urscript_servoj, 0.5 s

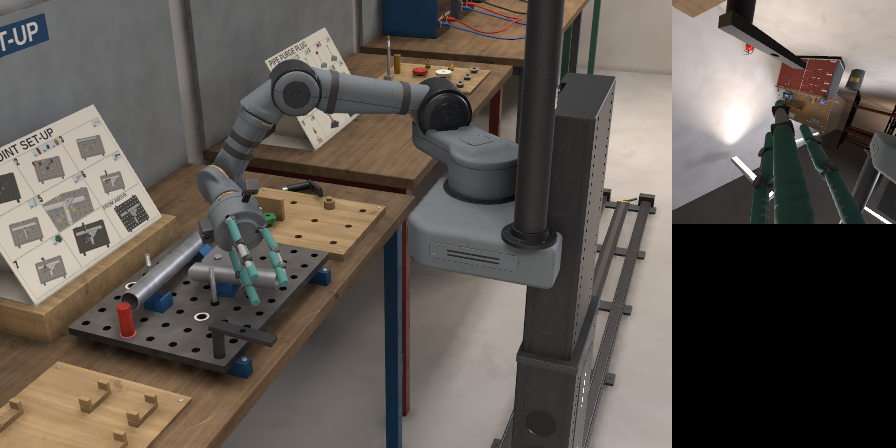R joints 39 -72 69 78 42 102 -59, 346 346 189, -68 69 -24, -22 -51 -83, 53. Torso joints 862. Base. Camera -300 1414 917, 38 -81 -45, -91 -41 -4
servoj([0.6791, -1.2581, 1.2122, 1.3620, 0.7278, 1.7727, -1.0232])
rq_move(150)
set_torso([0.862])
set_base([0.000, 0.000, 0.0000])

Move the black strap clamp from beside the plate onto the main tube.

servoj([0.5105, -1.2499, 1.0272, 1.2115, 0.3980, 1.6026, -0.8419])
set_torso([0.860])
set_base([0.000, 0.000, 0.0001])
